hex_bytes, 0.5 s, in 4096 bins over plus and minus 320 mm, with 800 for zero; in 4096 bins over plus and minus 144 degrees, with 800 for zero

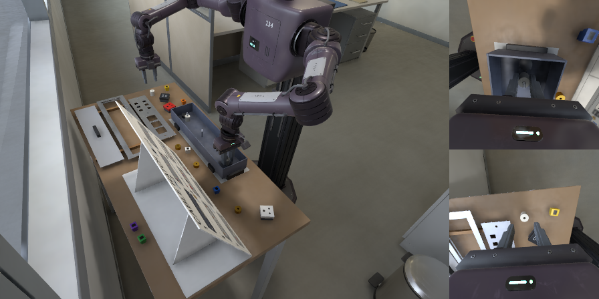R -332 738 1274, 0 100 1, 84 -1 55, 42. L 59 792 781, 0 100 0, -83 0 -55, 23. Base. Camera 830, 4 69 73, 100 -6 0

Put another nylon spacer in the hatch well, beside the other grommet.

80380280E8008008009EF8018028197FF801800FFF800800800
